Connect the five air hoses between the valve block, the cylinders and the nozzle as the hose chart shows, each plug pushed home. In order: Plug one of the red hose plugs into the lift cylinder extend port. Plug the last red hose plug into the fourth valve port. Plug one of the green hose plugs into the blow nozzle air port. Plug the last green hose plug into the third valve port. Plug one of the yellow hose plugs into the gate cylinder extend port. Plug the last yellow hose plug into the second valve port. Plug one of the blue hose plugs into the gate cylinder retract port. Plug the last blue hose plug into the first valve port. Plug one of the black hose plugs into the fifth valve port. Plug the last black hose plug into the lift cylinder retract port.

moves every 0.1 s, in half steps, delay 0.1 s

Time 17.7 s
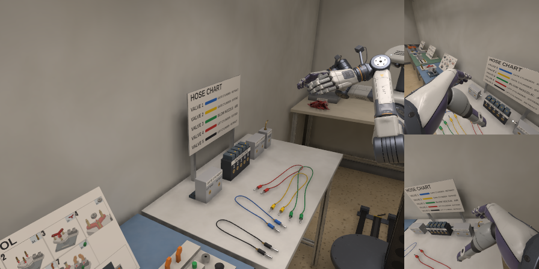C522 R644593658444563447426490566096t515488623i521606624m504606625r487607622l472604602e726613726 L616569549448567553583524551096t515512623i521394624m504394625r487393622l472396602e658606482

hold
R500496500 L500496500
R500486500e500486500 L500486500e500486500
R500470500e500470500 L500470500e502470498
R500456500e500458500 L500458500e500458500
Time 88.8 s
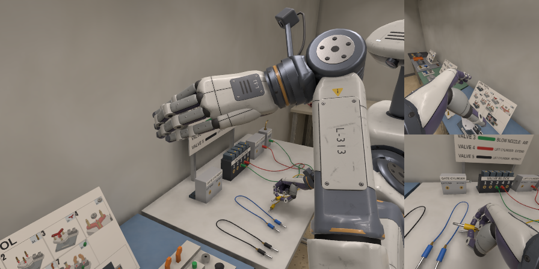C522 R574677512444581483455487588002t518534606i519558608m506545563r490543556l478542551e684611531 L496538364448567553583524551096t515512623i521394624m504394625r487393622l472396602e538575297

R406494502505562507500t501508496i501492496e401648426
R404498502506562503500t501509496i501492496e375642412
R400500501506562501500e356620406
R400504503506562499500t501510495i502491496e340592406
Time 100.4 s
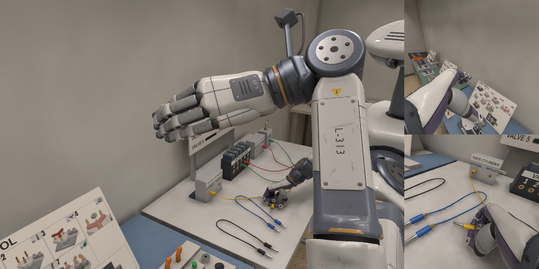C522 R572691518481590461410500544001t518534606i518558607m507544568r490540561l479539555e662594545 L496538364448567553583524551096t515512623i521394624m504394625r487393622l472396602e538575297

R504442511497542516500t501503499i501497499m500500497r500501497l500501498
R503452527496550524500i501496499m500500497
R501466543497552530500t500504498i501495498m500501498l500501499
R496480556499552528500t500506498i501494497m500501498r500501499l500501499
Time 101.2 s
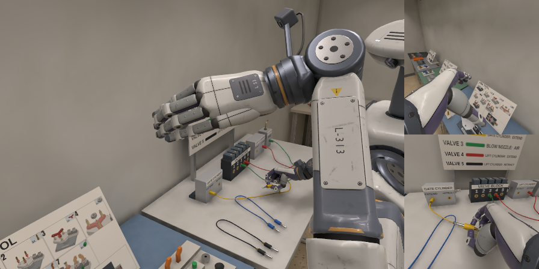C522 R570676535438578488459481589002t518534606i519558608m507545563r490541557l478541551e673596542 L496538365448567553583524551096t515512623i521394624m504394625r487393622l472396602e538575297

R487500577506562501500t501509496
R485504577506562499500r500501500
R485506577505560497500
R481506576500558490500
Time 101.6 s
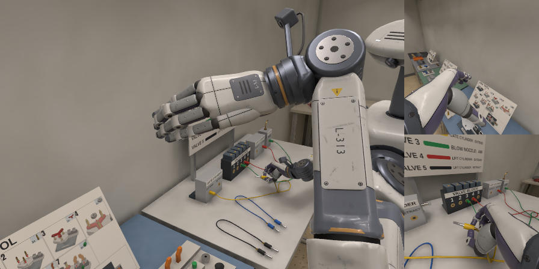C522 R568675552438576519502477597002t518534606i518558608m507545563r490543556l478542551e663603543 L496538364448567553583524551096t515512623i521394624m504394625r487393622l472396602e538575297

R475506575495556483500
R470508568489554480500e409522499
R465512563487552480500
R457518549492544486500
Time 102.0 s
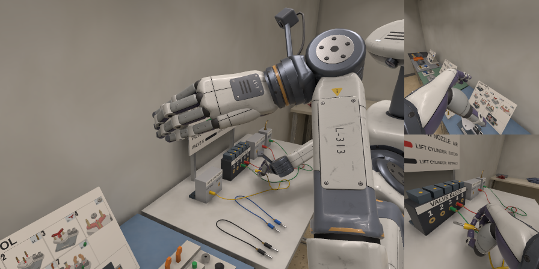C522 R564677569458582539539478590002t518534606i518558608m507545563r490543556l478542551e647609543 L496538364448567553583524551096t515512623i521394624m504394625r487393622l472396602e538575297

R458526533497534491500
R466524521499520496500
R475516516
R486508510t501508496i502492496
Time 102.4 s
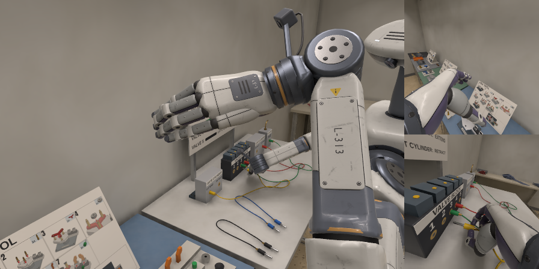C522 R556682577475586544559478578002t518534606i518558608m507545563r490543556l478542551e630615539 L496538365448567553583524551096t515512623i521394624m504394625r487393622l472396602e538575297

Rt501505498i501495498
Rt501504498
Rm500500501
R498500500l500500501
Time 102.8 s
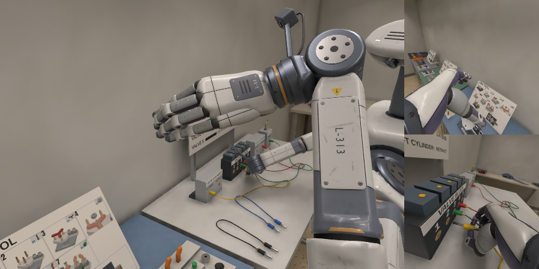C522 R555683578475586544559478578002t518534606i519558608m507545563r490543556l478542551e627616538 L496538365448567553583524551096t515512623i521394624m504394625r487393622l472396602e538575297

R493500503500498500500
R487498506500496500500
R487498506
R489500506
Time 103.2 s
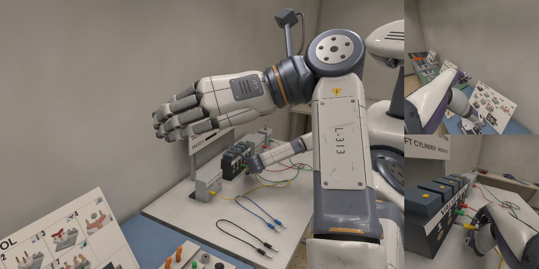C522 R553683579474586544558478579002t518534606i518558608m507545563r490543556l478542551e627616538 L496538364448567553583524551096t515512623i521394624m504394625r487393622l472396602e538575297

R491500507
R491500507
R491500507
R491500505
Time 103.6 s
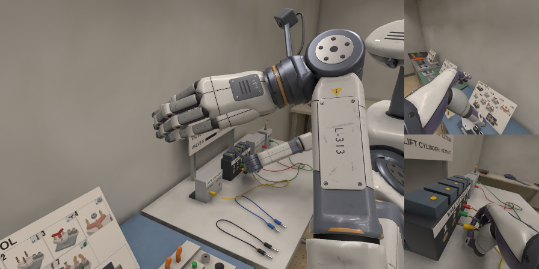C522 R551683580474586543557478579002t518534606i518558608m507545563r490543556l478542551e625616537 L496538364448567553583524551096t515512623i521394624m504394625r487393622l472396602e538575297

R495500503
hold
hold
R498500502t500505498i501494497r500499501
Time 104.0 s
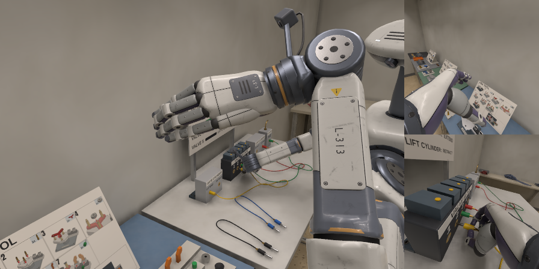C522 R550683581474586543557478579002t518534606i518558608m507545563r490543556l478542551e624616537 L496538364448567553583524551096t515512623i521394624m504394625r487393622l472396602e538575297

R495500503t500509496i502491495m500500501
R493500503t500510495i502489494
R489500504t501512494i502488493m500500499r500501499
R485500507t502514493i503486492
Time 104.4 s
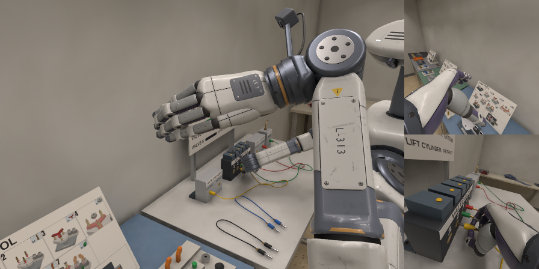C522 R549683582474586544558478579001t517534606i518557608m507545564r490542557l478542552e623616537 L496538364448567553583524551096t515512623i521394624m504394625r487393622l472396602e538575297

R480498509t502516492i503485490l501500499e482494497
R476498508t503518490i504483489e478494496
R478500508t503520488i504481487e479498494
R474498512t505521487i505479485
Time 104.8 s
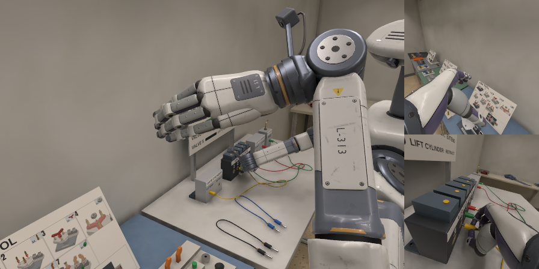C522 R547683583475586544558477578001t516535605i518558608m507545563r490543556l478542551e620616536 L496538364448567553583524551096t515512623i521394624m504394625r487393622l472396602e538575297

R467498515
R463500516t505521487i505479486
R467500513
R474498510
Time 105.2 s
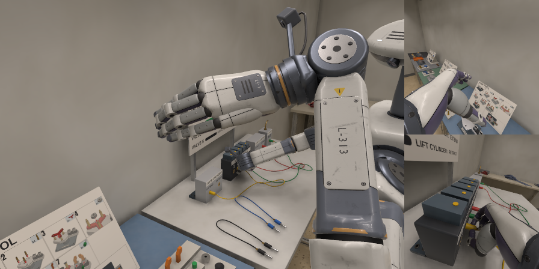C522 R544683585475586544558477578000t514536605i518558608m507545563r490543556l478542551e617616534 L497538364448567553583524551096t515512623i521394624m504394625r487393622l472396602e538575297

hold
hold
hold
R491500503
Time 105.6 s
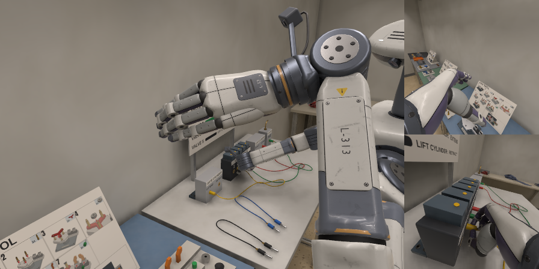C522 R544683585475586544558477578000t513536604i518558608m507545563r490543556l478542551e616616534 L497538364448567553583524551096t515512623i521394624m504394625r487393622l472396602e538575297

R505500497
R505502495
hold
R503500496500500500500
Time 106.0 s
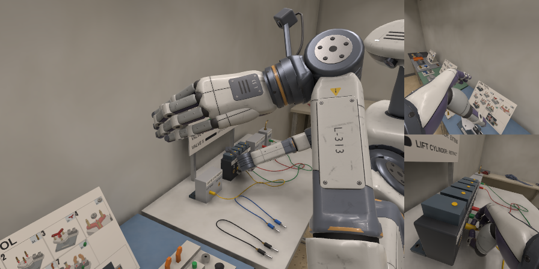C522 R545683584474586544558478579000t515536605i518558608m507545563r490543556l478542551e618616535 L496538365448567553583524551096t515512623i521394624m504394625r487393622l472396602e538575297

hold
R500500500
hold
hold
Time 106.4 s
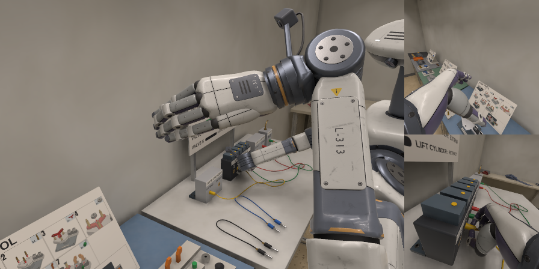C522 R545683584474586544558478579001t516536605i518558608m507545563r490543556l478542551e618616535 L496538364448567553583524551096t515512623i521394624m504394625r487393622l472396602e538575297

hold
Rt503518489i504482488
Rt501508496i501492496
R502502498t500499500i500501500
R502502498t501497501i500502500
Rt500495501i499504500
Rt501494502i500506499m500499504r500498503l500499503
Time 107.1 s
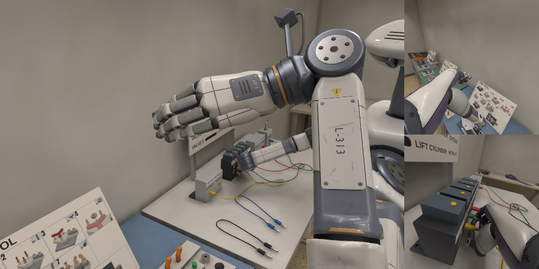C522 R545683584474586544558478579004t516533606i518560609m507545563r490543556l478542551e618616535 L496538364448567553583524551096t515512623i521394624m504394625r487393622l472396602e538575297

Rt501496500i499505499m500499506r500497504
Rt502499499i500503499m500500506r500498507l501498506
Rt501501499m500500506l501499504
Rm500500505r500500504l500500503
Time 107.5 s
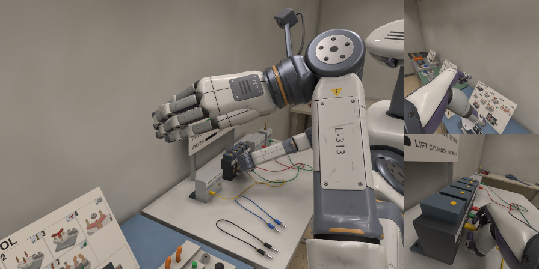C522 R545683584474586544558478579010t517529606i518565607m507544569r490540562l479540556e618616535 L496538364448567553583524551096t515512623i521394624m504394625r487393622l472396602e538575297

R500498502m500499504l500500502
R502478498i499500501r500500502
R509456495500498500500r500500502
R518438491498482500500i500499500l500500501
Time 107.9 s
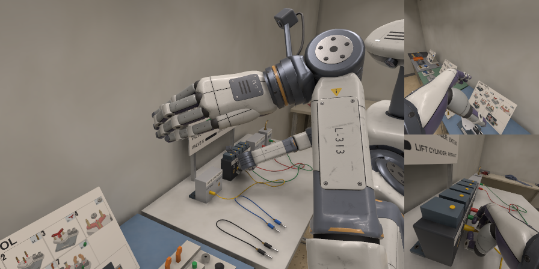C522 R545680584474586544558478579009t517530606i517565608m507543574r490540565l479540558e619615536 L496538365448567553583524551096t515512623i521394624m504394625r487393622l472396602e538575297

R529430487496464499500
R541440477492450499500e613442542
R551462464487440496500l500499501e622438533
R547486449483438491500
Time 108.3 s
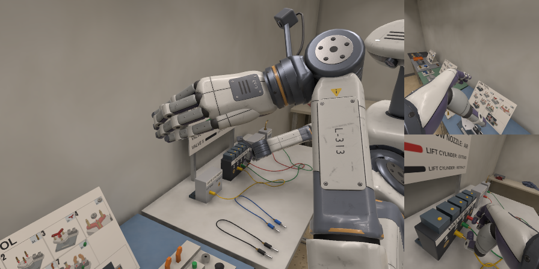C522 R552667579464588531533480592009t517530606i518565608m507543574r490540566l478540559e636606543 L496538364448567553583524551096t515512623i521394624m504394625r487393622l472396602e538575297

R533496439484438489500
R520504432485438491500
R516506428489436494500
R515508425490436496500
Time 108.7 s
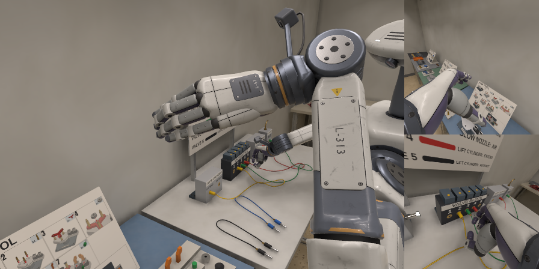C522 R558667565462593505487490599009t517530606i518565608m507543574r490540566l478539560e656597546 L496538364448567553583524551096t515512623i521394624m504394625r487393622l472396602e538575297

R513508425492436497500
R511510423492434497500
R509510424492434499500e525474498
R507508424492436499500
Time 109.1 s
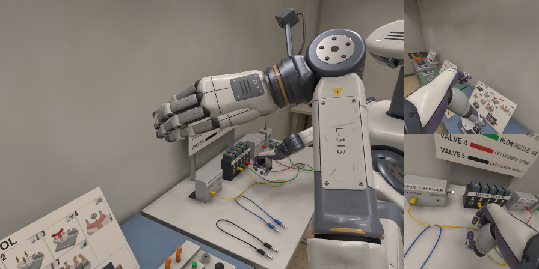C522 R561668548468593483443496582009t517530606i518565608m507543574r490540566l478539560e666592545 L496538364448567553583524551096t515512623i521394624m504394625r487393622l472396602e538575297

R507508422495436495500
R507510422495436495500
R505510424494436497500
R504510430494442499500e465476512
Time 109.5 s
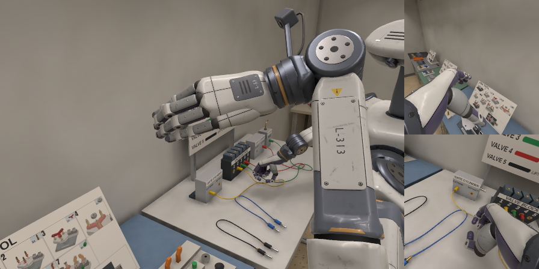C522 R564670531483593467412500547009t517530606i518565608m507543574r490540566l478539560e667588545 L496538364448567553583524551096t515512623i521394624m504394625r487393622l472396602e538575297

R505508436494448501500e461476512
R506508442493454503500
R504510440493454503500
R505512438491454505500e488538498
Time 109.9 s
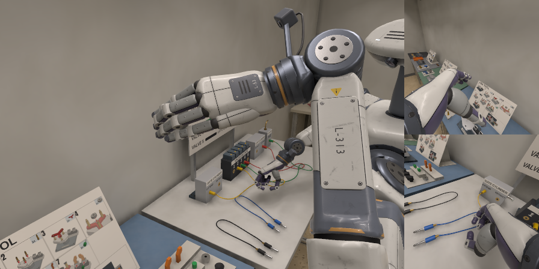C522 R565672517496591459401501512009t517530606i518565608m507543574r490540566l478539560e660584547 L496538364448567553583524551096t515512623i521394624m504394625r487393622l472396602e538575297

R506514432491450505500
R506520428491444503500
R504526432494442499500
R500538451496446497500
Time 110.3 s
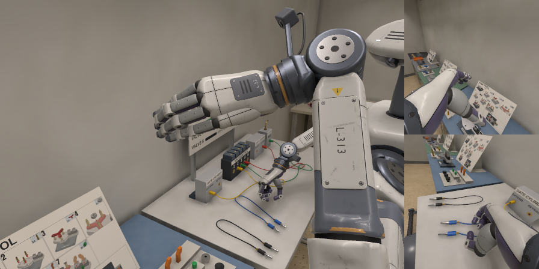C522 R567675502511589455404498473009t517530606i518565608m507543574r490540566l478539560e655593547 L496538365448567553583524551096t515512623i521394624m504394625r487393622l472396602e538575297

R499544471500456498500
R500540490500472498500
R500530498500482498500
R500514500
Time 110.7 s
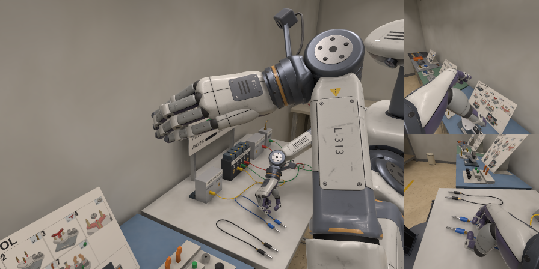C522 R568684497525588460415500447009t517530606i518565608m507543574r490540566l478539560e644601546 L496538364448567553583524551096t515512623i521394624m504394625r487393622l472396602e538575297

hold
hold
R518520487506494503500
R535540474507488505500e504506499
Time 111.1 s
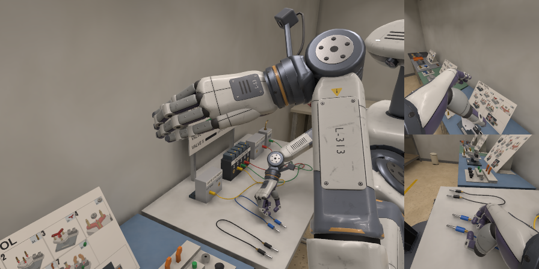C522 R568685497526588461416500445009t517530606i518565608m507543574r490540566l478539560e643602545 L496538364448567553583524551096t515512623i521394624m504394625r487393622l472396602e538575297

R528536478e500506498
R511518494502498502500e500506498
R509510508
R516508513
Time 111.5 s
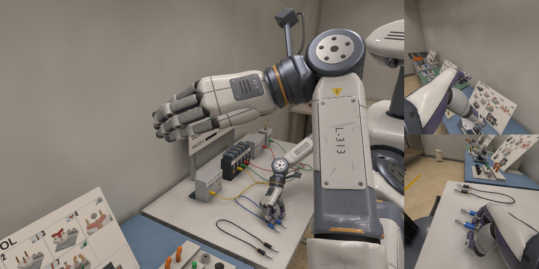C522 R573691493525590465419500441009t517530606i518565608m507543574r490540566l478539560e643604545 L496538364448567553583524551096t515512623i521394624m504394625r487393622l472396602e538575297

R512508510
R505508505t500505500i500495500
R498504500
R496504497i501495500
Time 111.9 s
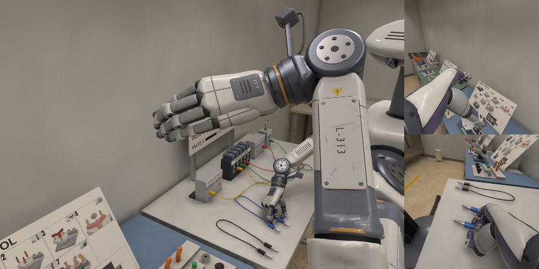C522 R575693495525590465419499441005t518532606i518562608m507543574r490540566l478539560e645604545 L496538364448567553583524551096t515512623i521394624m504394625r487393622l472396602e538575297

Ri501495500
R498504498t500499499i500499499l501500499
Rt500503498i501496498m500500498r500500497l501501498
Rt500507496i501494496m500500497l501500497
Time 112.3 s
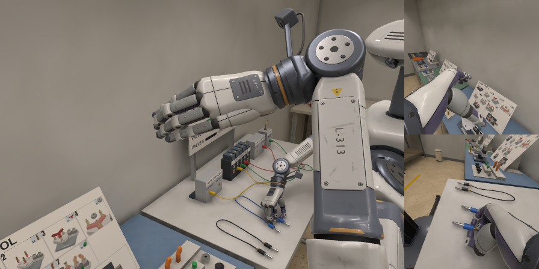C522 R574693495525590465419499441003t518533606i518559607m507543574r490540566l479539559e645604545 L496538364448567553583524551096t515512623i521394624m504394625r487393622l472396602e538575297

Rm500500497r500500497l501500497
Rt500508497i501492497m500500497r500500497l501500497
R500498500m500500497r500500497
R502480500500504500500t501508497m500500497r500500497l500500498
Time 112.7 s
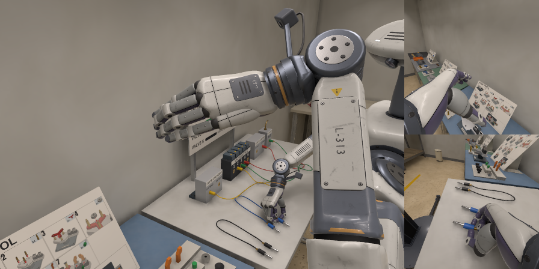C522 R574693495525590465419499441001t518535605i518558607m507543570r490540562l480539556e645604545 L496538364448567553583524551096t515512623i521394624m504394625r487393622l472396602e538575297

R502458500500512500500t501507497i501493497m500500497r500500497l500500498
R499448504500532502500t501504498i501496498m500500497l500500498
R499448508497550504500t500503499i500497499m500500497r500501498l500501498
R493456517497562504500m500501498e554454505
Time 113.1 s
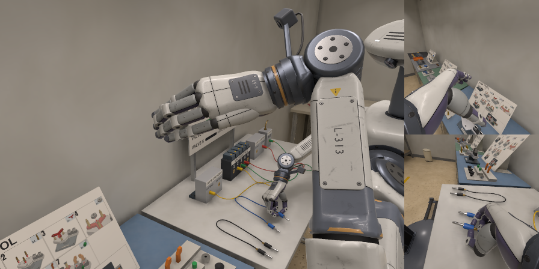C522 R574685495518590461411499455001t518534606i518558608m507543566r491540559l479539553e650600546 L496538365448567553583524551096t515512623i521394624m504394625r487393622l472396602e538575297

R483466526497562504500r499501499l500501499e534454506
R482478523497548504500i501496498m500501499r499501499l500501499e511460506
R485490518499534504500t501504498i501495497m500501499e501474504
R487494514500528502500t501503499i501496498r500501499l500501499e508494499
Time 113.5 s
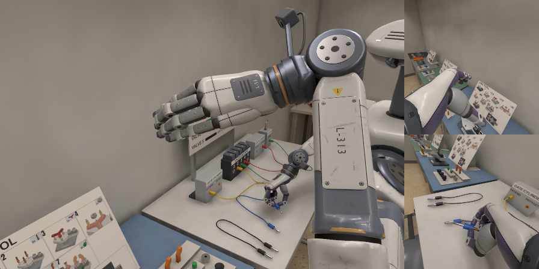C522 R570678499499590456400496493002t518534606i518558608m507544564r490541557l479541552e658591547 L496538364448567553583524551096t515512623i521394624m504394625r487393622l472396602e538575297

R490494512498526502500r500501499e523514494
R489494514500526502500
R487496518500532502500
R484496524502538502500
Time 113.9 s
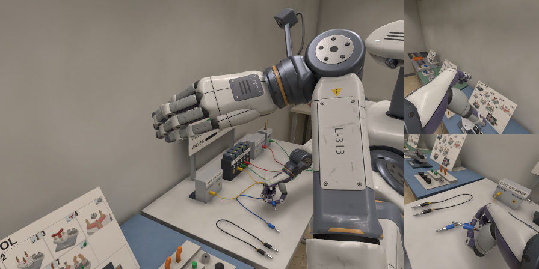C522 R567677502489590457401494513003t518534606i519558608m507545563r490542556l478542551e662593546 L496538364448567553583524551096t515512623i521394624m504394625r487393622l472396602e538575297

R481496527501542504500
R477496530501548504500t500504498
R470498533501558504500t500505497i501495497r500501500
R465498537503566505500t500506497i501494497
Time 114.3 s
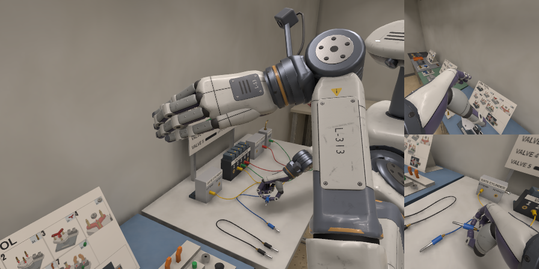C522 R562676508474589463411492544002t518534606i519558608m507545563r490542556l478542551e669603541 L496538364448567553583524551096t515512623i521394624m504394625r487393622l472396602e538575297

R465498539505568507500t501507497i501493496
R466498535505566505500t501508497i501492496m500500499r500500499
R466500533503566505500t501508496e457574468
R464502532506566503500e441574466
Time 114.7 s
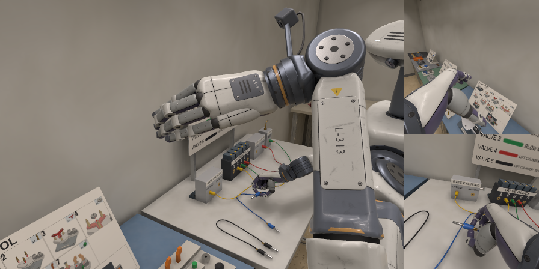C522 R555676517457589483442488581002t518534606i518558607m507545563r490543556l478542551e667617535 L496538364448567553583524551096t515512623i521394624m504394625r487393622l472396602e538575297

R464504532506566501500t501509496i502491496e428576461
R460504534506566501500e416576455
R458504531506566501500e407570450
R458506531506566499500e396560446
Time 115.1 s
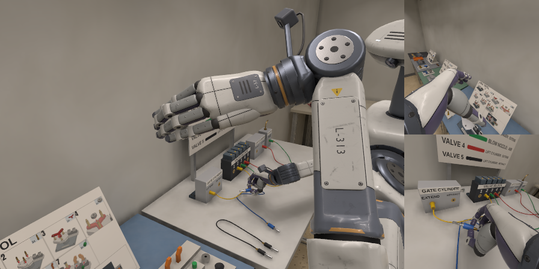C522 R547676526453588508487484598002t518535606i519558608m507545562r490543556l478542551e654633527 L496538364448567553583524551096t515512623i521394624m504394625r487393622l472396602e538575297

R456508529506566499500e390546445
R455510527506564499500
R455510527505564497500
R456514523505558497500
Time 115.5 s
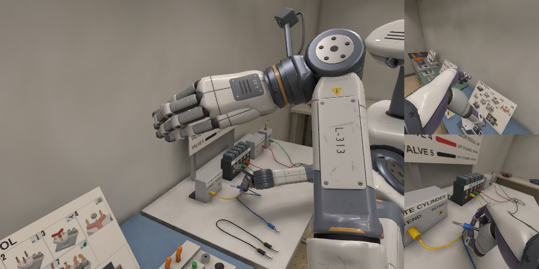C522 R539678534463587532534480592002t518535606i519558608m507545562r490543556l478542551e632643515 L496538364448567553583524551096t515512623i521394624m504394625r487393622l472396602e538575297

R458518519505548497500
R463520516502530498500
R469518515500512498500e451482492
R482510511e475484506
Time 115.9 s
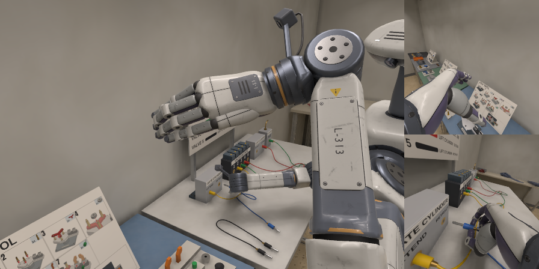C522 R532682538476587544560478577002t518535606i519558608m507545562r490543556l478542551e611644504 L496538364448567553583524551096t515512623i521394624m504394625r487393622l472396602e538575297

R493502505e491492505
R498500500t501507497i500493496e498498502
Rt501504498i500496498
hold
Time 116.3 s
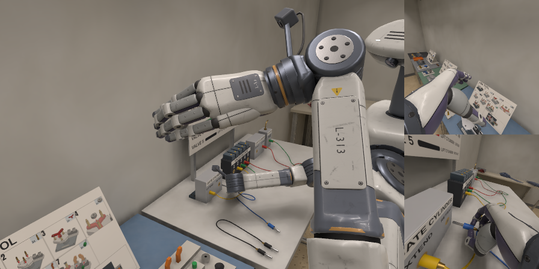C522 R530683540476587544560478577002t518534606i518558608m507545562r490543556l478542551e608642505 L496538365448567553583524551096t515512623i521394624m504394625r487393622l472396602e538575297

Rm500500501
Rr500500501
R496500501l500500501
R489498502
